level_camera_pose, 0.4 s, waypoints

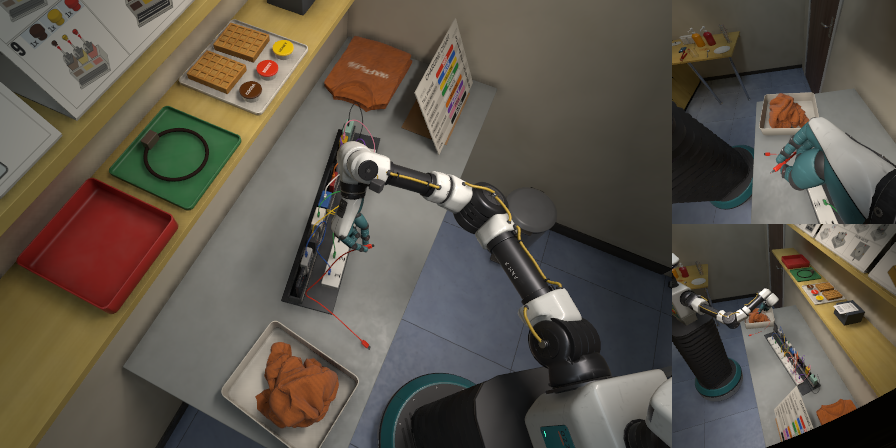R 91 969 429, 52 78 -33, -74 22 -64, 0, tips 4 40 122, 17 50 124, 7 45 63, -10 43 56, -22 42 51. Base. Camera 1352, 2 89 45, 100 -2 0
R523742357552578467426522436000t500500500i500500500m500500500r500500500l500500500 B500500500

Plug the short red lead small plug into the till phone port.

R504757359531595496417525450000t512514496i502487494m500500501
